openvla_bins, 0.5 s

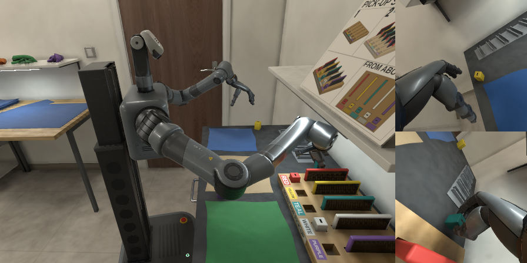R 492 128 879, 44 82 37, 12 -46 88, 25, tips 17 26 123, 25 68 124, 6 66 125, -13 41 60. L 255 -162 1247, 5 89 45, -99 11 -11, 96, tips 17 13 122, 29 -106 123, 6 -107 125, -18 -107 121. Base. Camera 1379, -5 -89 -45

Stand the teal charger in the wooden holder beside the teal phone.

83 115 131 128 128 128 26 128 128 128 128 128 128 128 128 128 128 130 125 128 128 128 128 128 128 255 128 128 128 128 128 128 128 128 128 128 128 128 128 128 128
